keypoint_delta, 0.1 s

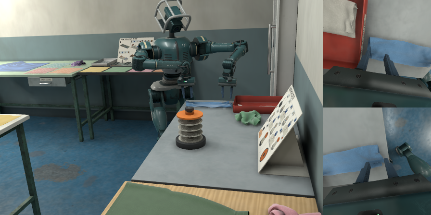R 134 646 2202, 4 100 -1, -96 5 26, 40. L 381 644 2132, -5 100 1, -96 -5 28, 40. Base. Camera 712, -2 31 95, 100 6 0

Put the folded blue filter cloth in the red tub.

R500500499507500499495500502 L500500500500500500500500500 B500500500
